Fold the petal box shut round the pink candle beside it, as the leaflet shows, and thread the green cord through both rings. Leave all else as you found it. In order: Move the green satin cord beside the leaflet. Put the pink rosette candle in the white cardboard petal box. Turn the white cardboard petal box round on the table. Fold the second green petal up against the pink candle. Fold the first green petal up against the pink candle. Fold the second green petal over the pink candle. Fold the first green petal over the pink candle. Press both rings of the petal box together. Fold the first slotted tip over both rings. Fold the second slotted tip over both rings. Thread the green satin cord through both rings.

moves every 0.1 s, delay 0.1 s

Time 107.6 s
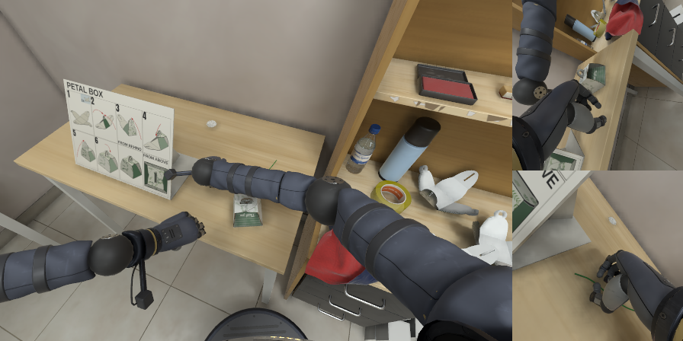C553 R461659363500600505490495599003t517533606i518560608m507543574r490540566l479539560e535592302 L457645306500592538410516459008t515469624i515437626m507456574r490460566l478461560e368573249 E497552

hold
R500501499
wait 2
Rt500503500i500496500
Rt500504500i500495500
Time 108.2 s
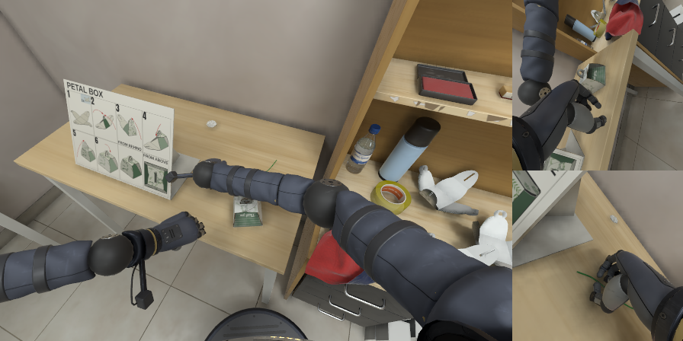C553 R461660363500600505491495599002t517534606i518560608m507543574r490540566l479539560e535592302 L457645306500592538410516459008t515469624i515437626m507456574r490460566l478461560e368573249 E497552

hold
Ri500495500
Ri500495500
Rt500501500
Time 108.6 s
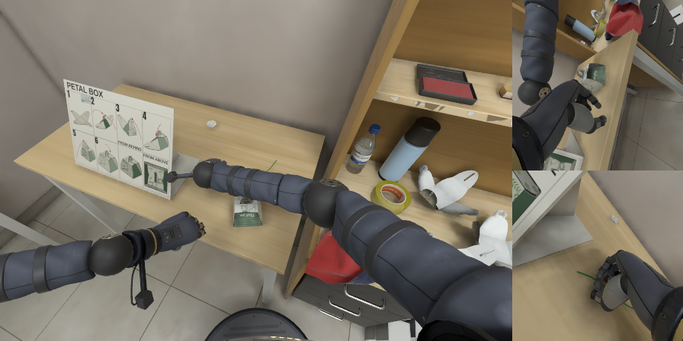C553 R461660363500600505491495599000t517538606i519555608m507543574r490540566l479539560e535592302 L457645306500592538410516459008t515469624i515437626m507456574r490460566l478461560e368573249 E497552

Rt500502501i500497500
R500501500t500503500
Rt500504500
Rt500504500i501496499
Rt500504500
Rt500500499i500499499
Rt500503498i500496498m500500499r500500499l500500499
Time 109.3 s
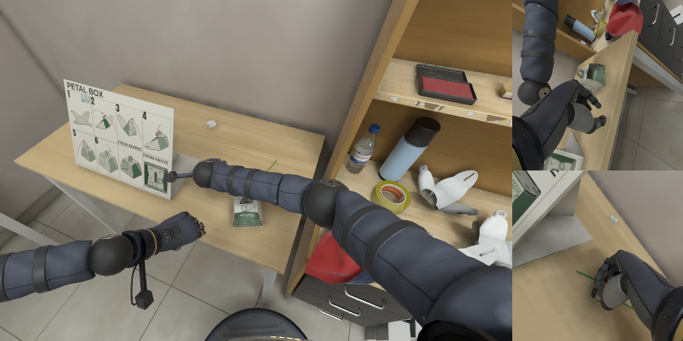C553 R461660363499600505491495599000t518540607i519552608m507543574r490540566l479539560e535592302 L457645306500592538410516459008t515469624i515437626m507456574r490460566l478461560e368573249 E497552

Rt501506496i501494496m500500497r500500497l501500497
Rt501508496i501493496
Rm500500497r500500497
Rm500500497r500500497l501500497
Rm500500497r500500497
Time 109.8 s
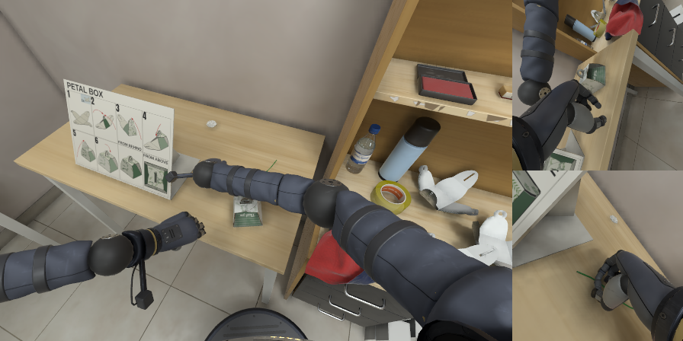C553 R461660363500600505491495599000t517540606i519552608m507543570r490540563l479539557e535592302 L457645306500592538410516459008t515469624i515437626m507456574r490460566l478461560e368573249 E497552

Rm500500497r500500497
Rm500500497r500500497l500500498
Rm500500497l500500498
Rm500500497r500501497
Rm500500497l500501498
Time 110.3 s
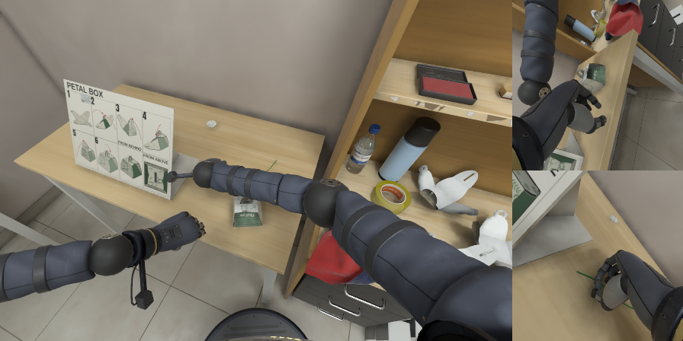C553 R461660363500600505491495599000t518540606i519552608m507543566r491540559l479539553e535592302 L457645306500592538410516459008t515469624i515437626m507456574r490460566l478461560e368573249 E497552

R500501500t501507496m500501498
R500498500t501506497i501494497m500501498r499501499
R500495500l500501499
R500492500i501495497m500501499r499501499
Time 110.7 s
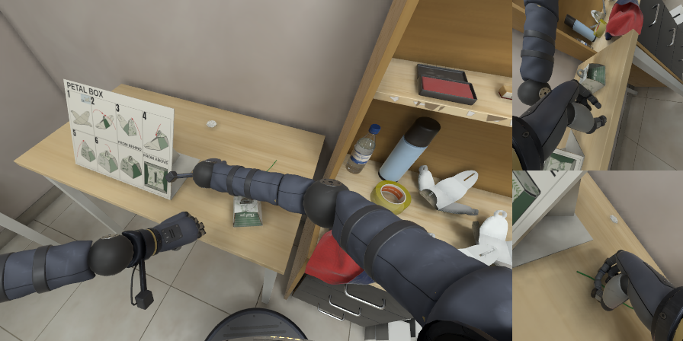C553 R461660363500600505491495599000t518540607i519552608m507544563r490541557l479540552e535592302 L457645306500592538410516459008t515469624i515437626m507456574r490460566l478461560e368573249 E497552

R501490500r500502499
R501488500t501505497l500501500
R500488500
R500492500m500500501
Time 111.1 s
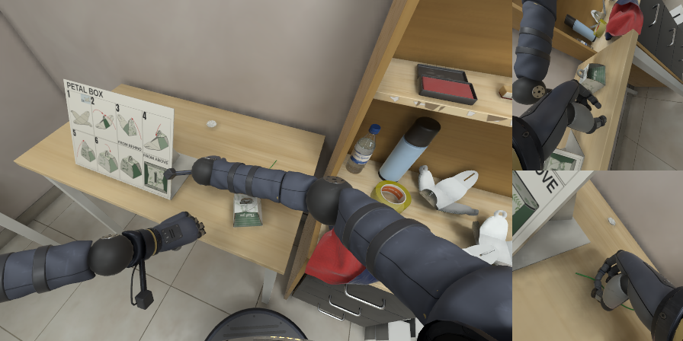C553 R461655363500600505491495599000t518540607i519551608m507545563r490543556l478541551e537591303 L457645306500592538410516459008t515469624i515437626m507456574r490460566l478461560e368573249 E497552

hold
R500499500r500500501
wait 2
Lt500504501i499494501
Lt500517502i499480502
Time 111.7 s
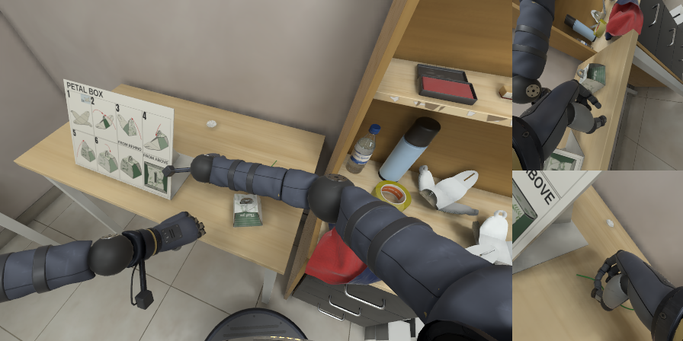C553 R461654363500600505491495599000t518540607i519551608m507545563r490543557l478542551e537590304 L457645306500592538410516459008t515469624i515437626m507456574r490460566l478461560e368573249 E497552

Lt500532501i499466500
Lt500537498i500465497
Rl501500501 Lt500528497i501476496
hold
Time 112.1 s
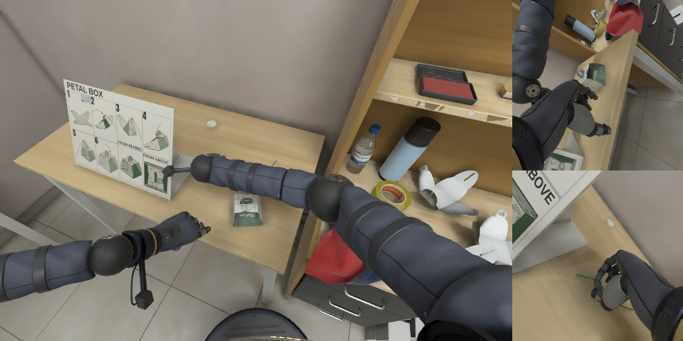C553 R461654363500600505491495599000t518540607i519551608m507545563r490543557l478542551e537590304 L457645306500592538410516459059t515503625i514401626m507456574r490460566l478461560e368573249 E497552

hold
hold
R504493500497493502500e514494508 Lt500492501i500504501
R507485499495486503500 Lt500485501i500511501
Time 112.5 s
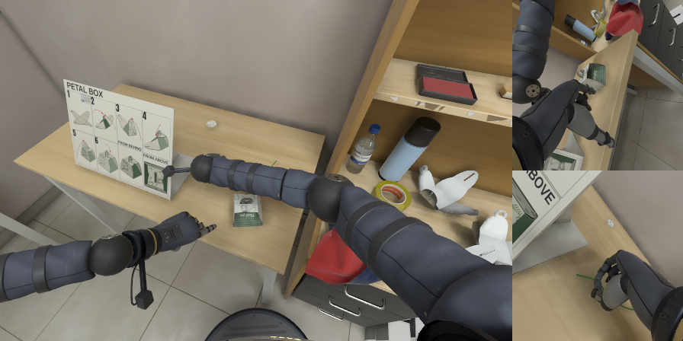C553 R461654363499600505490495599000t518540607i519551608m507545564r490543557l479542552e539590305 L457645306500592538410516459071t515512623i515395624m507456574r490460566l478461560e368573249 E497552

R510481499495483504500 Lt500485498i500511501
R510482498495483504500 Lt500488493i500513495
R510484498494483504500 Lt501488486i500513488
R510485498494483504500 Lt501489485i501514483
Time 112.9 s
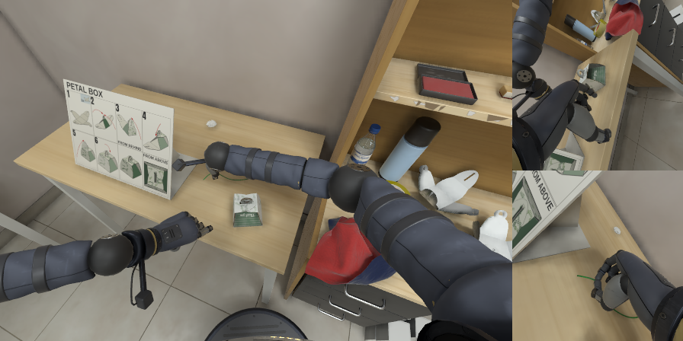C553 R465646362494600497466501594000t518540607i519551608m507545564r490543557l479542552e551586309 L457645306500592538410516459045t515493620i515411623m507456574r490460566l478461560e368573249 E497552

R511487496494483504500 Lt501488489i501511487
R512489495494483504500 Lt501488494i501510493
R513490495494483504500 Li501510499
R514491494495483504500m500500501 L501499500500501500500t501489499i501512500
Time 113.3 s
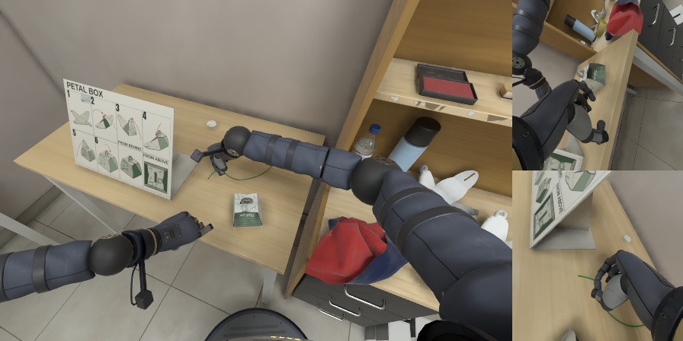C553 R469641360491599486443506582000t518540607i519551608m507545564r490543557l479542552e561583310 L457645306500592538410516459022t516479607i516426608m507456574r490460566l478461560e368573249 E497552

R514492493495483504500 L505497503502503502500t501493500i501505500
R514494493494483504500 L510493505503505503500i501505500
R515495493494483504500e511497500 L514491506504506504500t500497500i500503500
R515495493494482504500e508497500 L514491507504507504500t499505499i500504499m500500499r500500499l501500499
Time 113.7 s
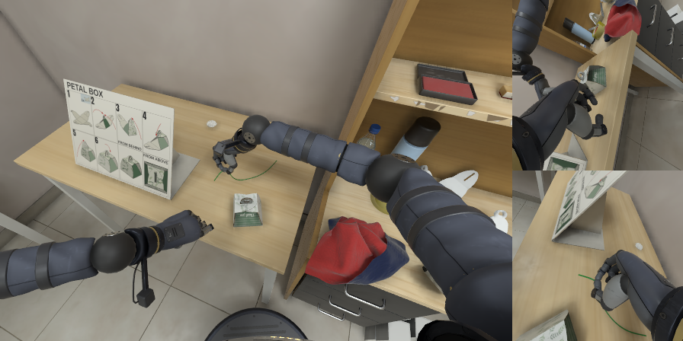C553 R475638357490597476425508565000t518540607i519551608m507545564r490543557l479542552e567582310 L460643308499591541408515464010t518470607i518435608m507456574r490460566l478461560e369573253 E497552

R515495493495482504500 L513492507504507505500t500502500i500502500m499500500r500499500l501500500
R514496493495483504500 L513492507504506505500i500501499r500499500
R513497492494483503500 L513492506504506504500t501497499i501503499m500500498r500500499l500500499
R513497492494483503500 L513491506504507504500t500498500i500501500m500500501r500501500l500500501e507497518
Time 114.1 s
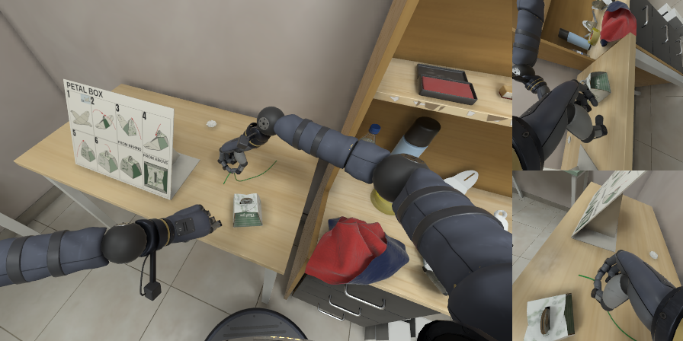C553 R482636353492594466410508544000t518540607i519551608m507545564r490543557l479542552e568583310 L466640311497588546404510474010t517472607i518438607m506456574r490459566l479461559e372574260 E497552

R512498493494482504500 L513491507504507504500t500498499i500502499m500500499r500500499l500500499e507496519
R512499494495482504500 L514491507504506504500t500498501i499498501m500500501r500500501l500500501
R512500494495483504500 L513492506504506504500
R511500494495483504500 L513491506504507504500m500500501
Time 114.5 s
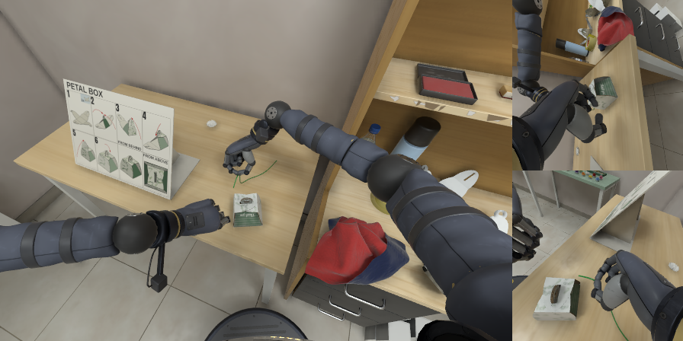C553 R487635350496590457402505519000t518540607i519551608m507545564r490543557l479542552e564583310 L471635314496585552401506484007t518469606i518438607m506456573r490460566l479461559e375573267 E497552

R510501494494483503500 L513492506504507504500
R509501494495484503500 L512492506504506504500
R506501496497490502500 L507495504
R503500499499496501500 L503498502501501501500
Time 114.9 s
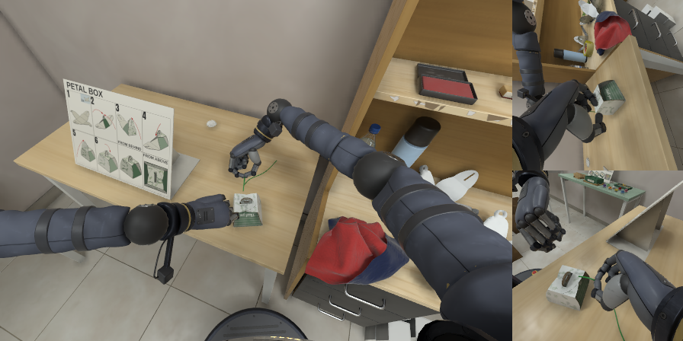C553 R492635347502587451400500495000t518540607i519551608m507545564r490543557l479542552e557582311 L476632317497582557400500493007t518468607i518437608m506456574r490460566l479461560e378572273 E497552

hold
R500500499
hold
hold
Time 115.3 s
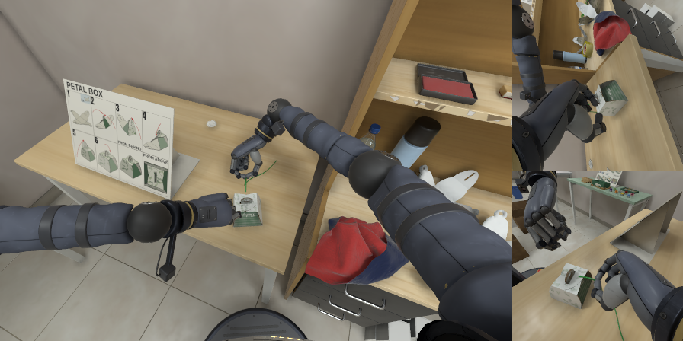C553 R492635347503587450400500494000t518540607i519551608m507545564r490543557l479542552e556582311 L476632317496582557400500494007t518468607i518437608m506456574r490460566l479461560e379572274 E497552

hold
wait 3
R501502496
R502504491
R503505487
